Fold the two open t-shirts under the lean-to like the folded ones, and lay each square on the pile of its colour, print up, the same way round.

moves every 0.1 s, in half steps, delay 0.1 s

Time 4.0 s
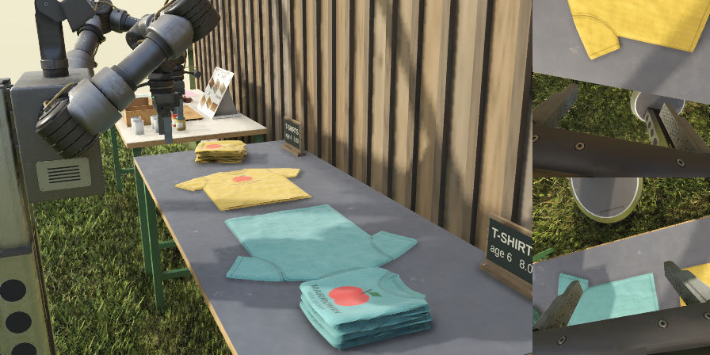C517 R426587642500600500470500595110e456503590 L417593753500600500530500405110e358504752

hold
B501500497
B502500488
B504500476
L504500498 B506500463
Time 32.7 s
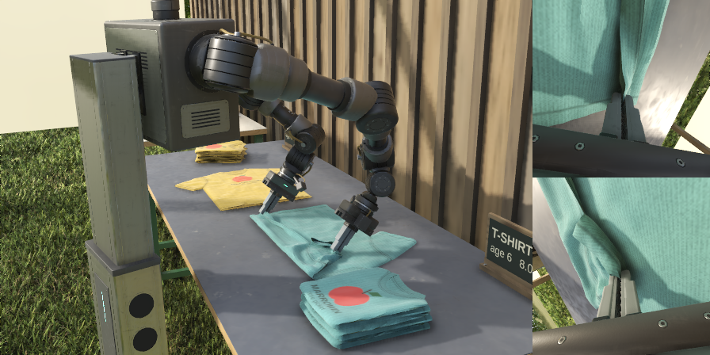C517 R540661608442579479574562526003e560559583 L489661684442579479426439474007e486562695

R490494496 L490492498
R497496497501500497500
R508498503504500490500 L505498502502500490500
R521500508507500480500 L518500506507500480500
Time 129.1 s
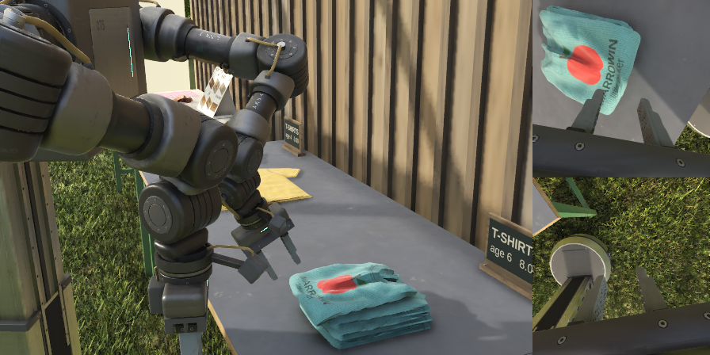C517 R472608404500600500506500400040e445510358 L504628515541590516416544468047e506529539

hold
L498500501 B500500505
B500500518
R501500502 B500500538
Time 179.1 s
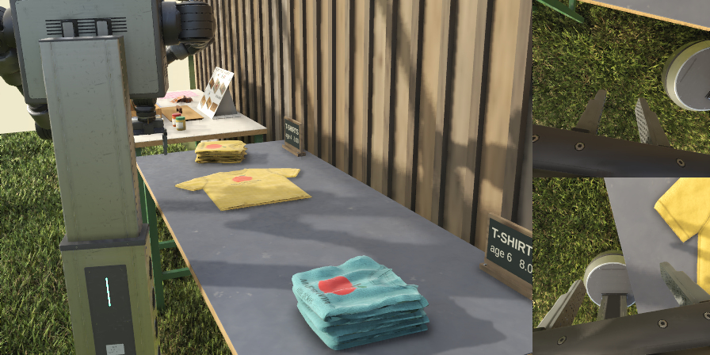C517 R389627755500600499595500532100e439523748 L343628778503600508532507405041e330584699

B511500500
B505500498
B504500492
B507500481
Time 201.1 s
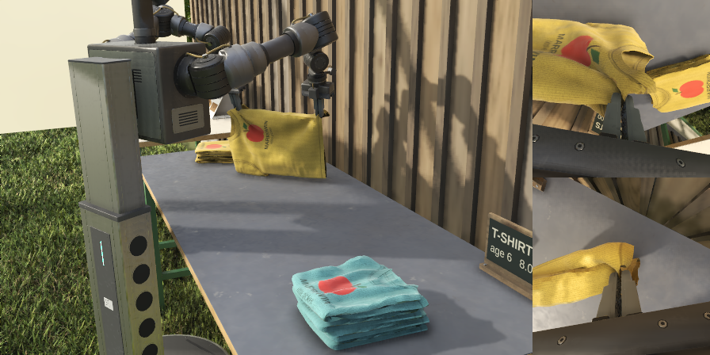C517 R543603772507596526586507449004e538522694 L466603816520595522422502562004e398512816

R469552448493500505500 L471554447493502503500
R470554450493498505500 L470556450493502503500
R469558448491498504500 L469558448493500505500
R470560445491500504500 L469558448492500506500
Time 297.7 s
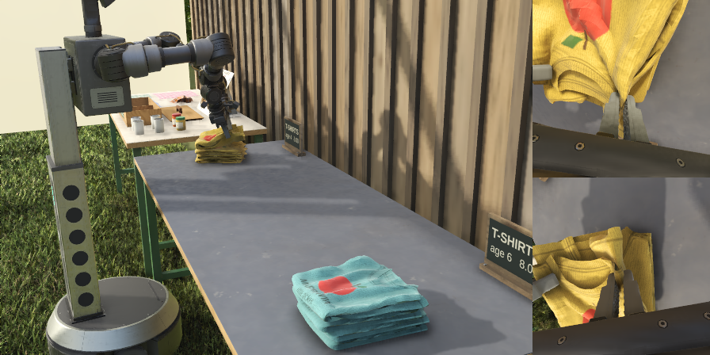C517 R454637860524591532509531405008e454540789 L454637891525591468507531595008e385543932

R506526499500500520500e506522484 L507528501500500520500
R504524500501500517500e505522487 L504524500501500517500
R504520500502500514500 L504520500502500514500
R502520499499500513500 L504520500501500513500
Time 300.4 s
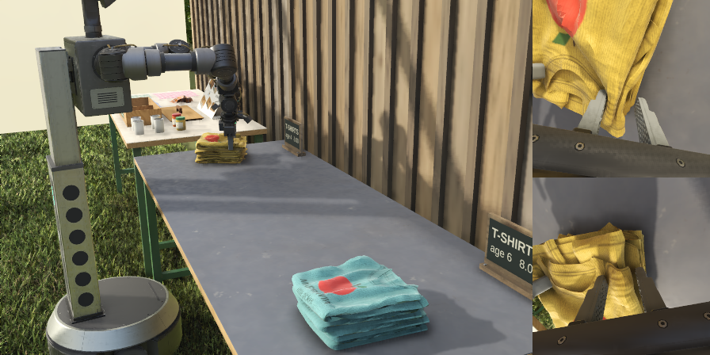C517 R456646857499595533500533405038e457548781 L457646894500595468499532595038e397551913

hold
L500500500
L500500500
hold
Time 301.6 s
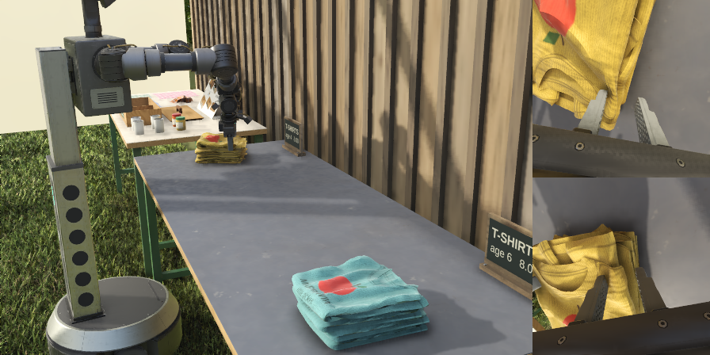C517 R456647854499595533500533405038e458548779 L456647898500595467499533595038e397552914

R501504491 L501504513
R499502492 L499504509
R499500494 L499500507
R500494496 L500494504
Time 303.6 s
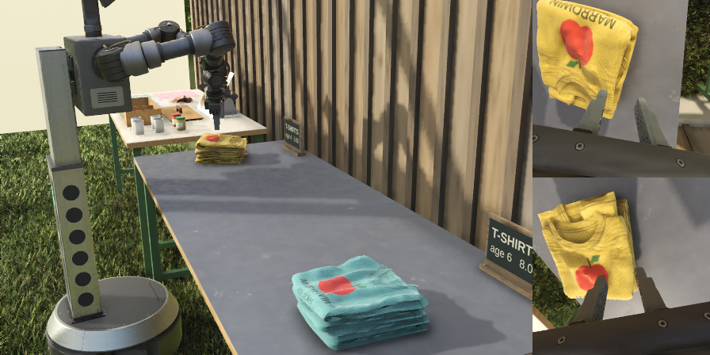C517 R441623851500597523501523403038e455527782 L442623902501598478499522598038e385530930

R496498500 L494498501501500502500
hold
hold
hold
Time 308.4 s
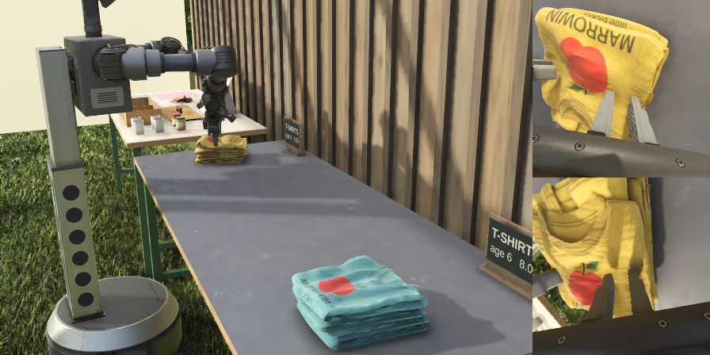C517 R440641859500590543501543410020e458548778 L440641891500591458499542591020e384547933

R504448494495500498500e498450505 L503448507504500498500
R505452491492500497508e495444509 L504452509508500499508
R509454490490500496500e493444509 L509452511511500495500
R512456486488500497508 L512454512512500497508
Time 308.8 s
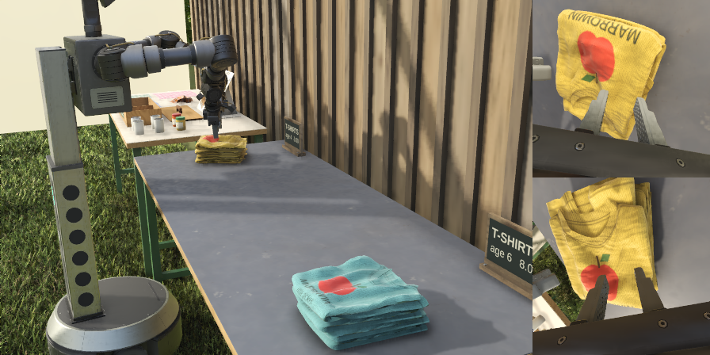C517 R441632858501592539501539408036e458540779 L441632893502592461500539592036e384541934

R514452487490500496500 L515452515512498497500
R515452485490500496508 L515454515512498497508
R518452481490502496500 L516452517511500495500
R520452481488500497508 L519450520509500496508
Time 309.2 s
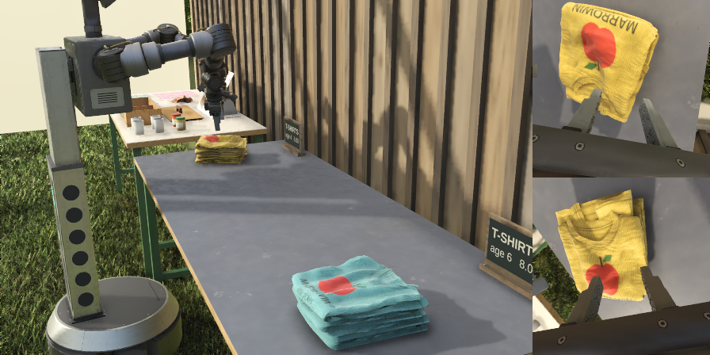C517 R444621854504595531502531405052e456527780 L444621896505595470500530595052e384531932

R522452480488500497500 L520450522509500496500
R523452482490500496500 L522452521509500496500
R514470487 L513470514508500499500
hold
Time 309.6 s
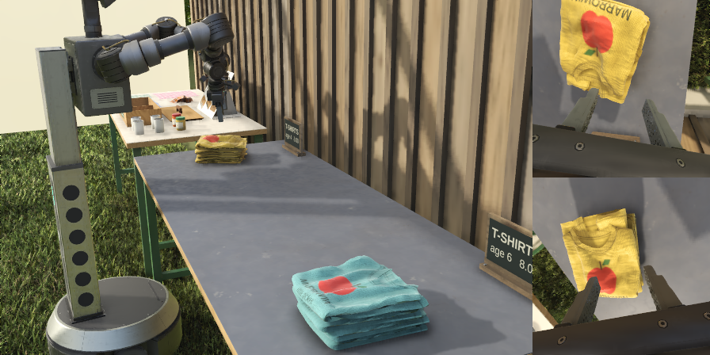C517 R448613851507597525503525403060e454521779 L448613900507597475501525597060e384526930

hold
R501500502
L500500500
hold
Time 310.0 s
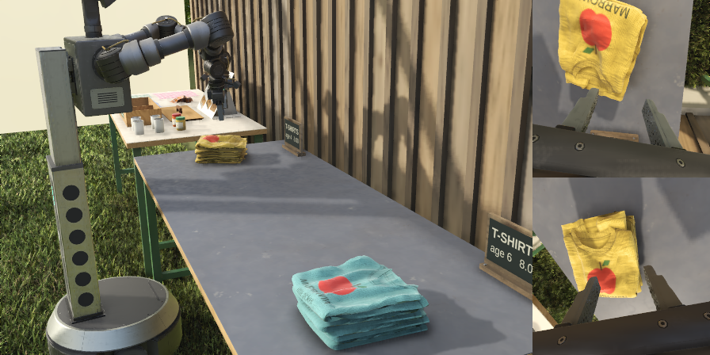C517 R448613851506597525503525403060e454520779 L448613901507597476501524597060e384525929

hold
R501500497
hold
hold
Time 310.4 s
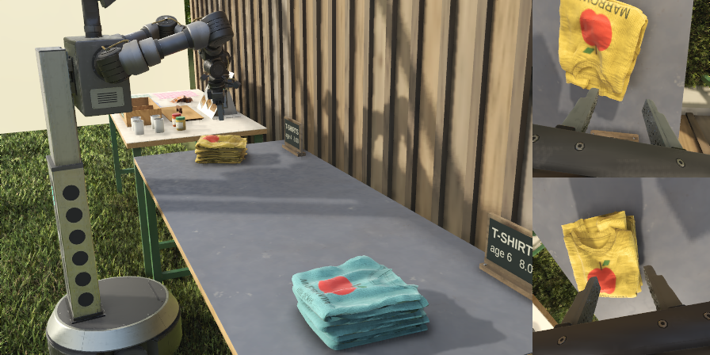C517 R448612850507597525503525403060e454520779 L448612900507597476501524597060e384525929

R500500500
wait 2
R486492487497498499508 L483494505502498499507
R469486474496496500515 L464486513502496499515
R460482467496494500500 L451480518504494500500
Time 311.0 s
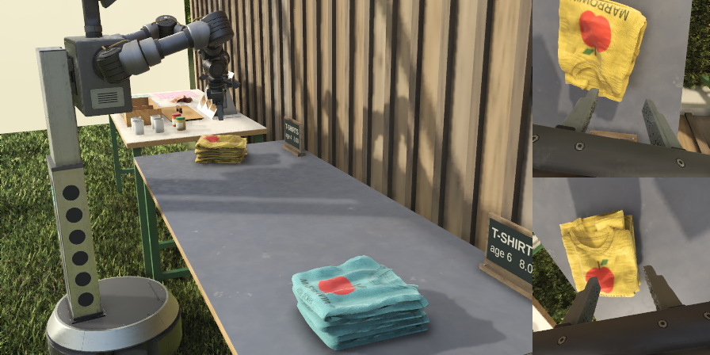C517 R446611848506597523504523403072e454518777 L445611902507597477499523597074e381523932

R458482468496494500509e495472489 L451482517504492500508
R461482469496494500500 L454482515504492500500
R464482467496494500508 L455484517503494501507
R463484468496494500500 L455484517503494501500
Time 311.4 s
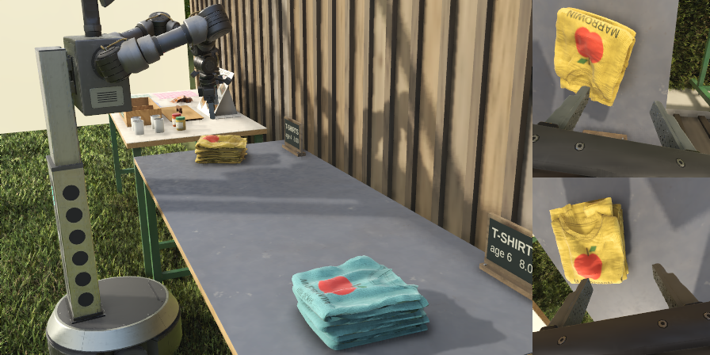C517 R438608841506598521508520402089e453513775 L435608905508598480494520598089e374520939

R463482468496494500507 L455482517504494500507
R461482469496494500500 L453482518505494502500e463474520
R460482467494494501507 L453482518505494502507e463478520
R462482466494494501500 L454482515504494500500e463482520
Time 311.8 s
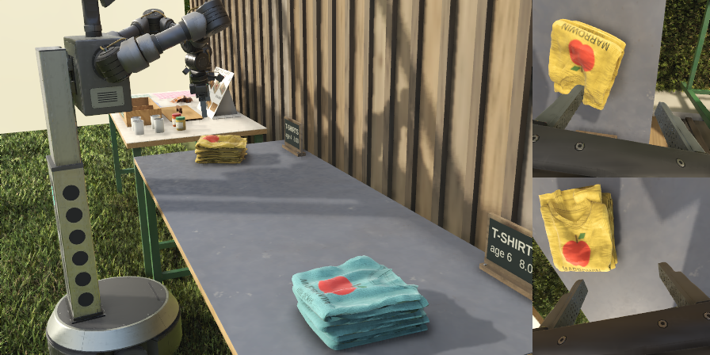C517 R431604836506598519512518402102e452510774 L427605908509598484491517598102e368517943

R463482468496494502507 L455482517504492500507
R463482470496494502500 L455482517503492501500
R465484469496494500500 L457482516503494501500
R476490480 L472490510
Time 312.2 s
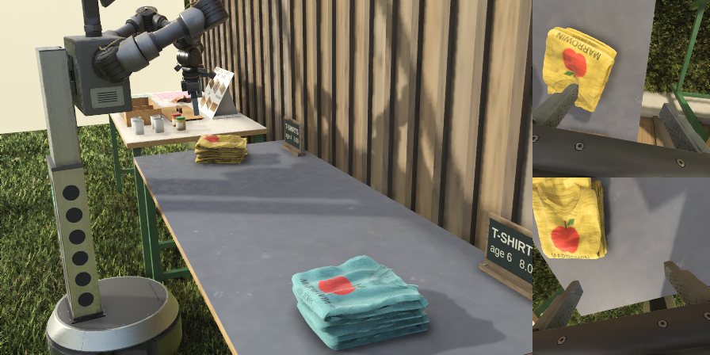C517 R423601829505599516516515402110e450505773 L418601912510599487485515598110e360513947

hold
hold
L504500498501500502500
hold
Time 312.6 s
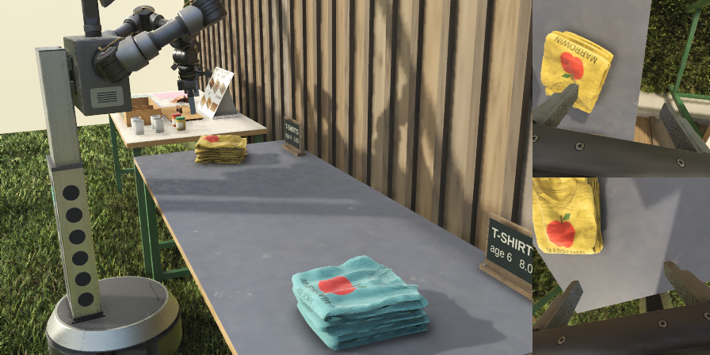C517 R421600828505599515517514402110e449503773 L415600913509599487485514598110e357513949

hold
hold
hold
hold
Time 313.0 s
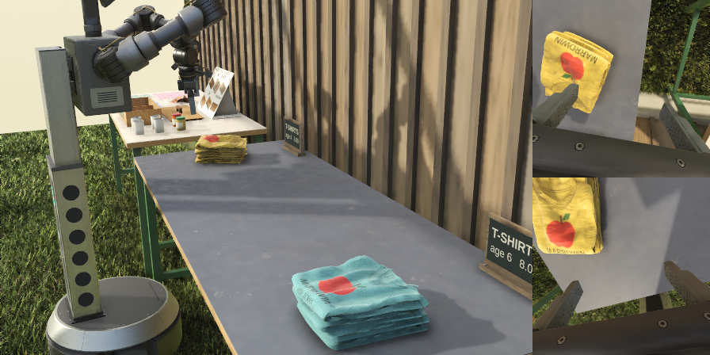C517 R421600828505599515517514402110e449503773 L415600913509599488485514598110e357512948

hold
hold
hold
hold
R500500500
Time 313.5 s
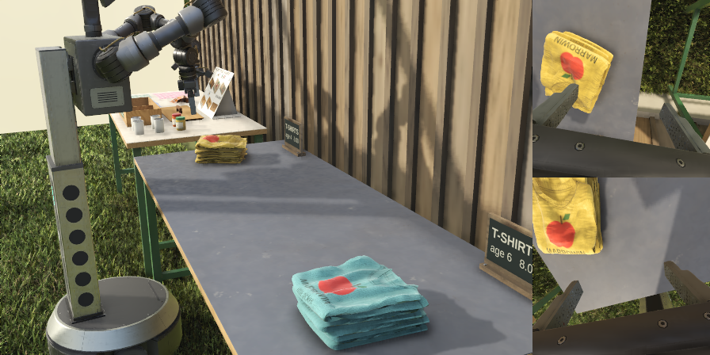C517 R421600828505599515517514402110e449503773 L415600913509599488485514598110e357512948

hold
hold
hold
hold
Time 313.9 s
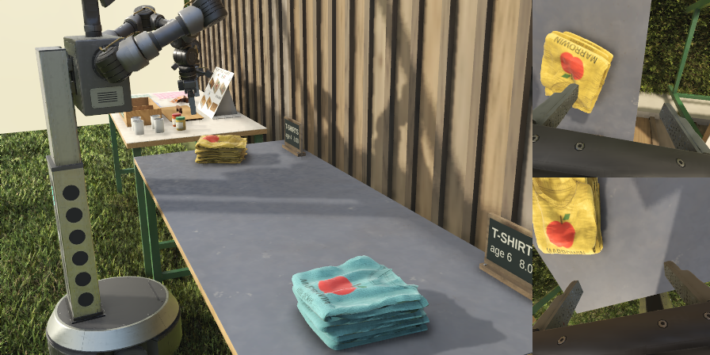C517 R421600828505599515517514402110e449503773 L415600913509599488485514598110e357512948

hold
hold
hold
L500500500
done
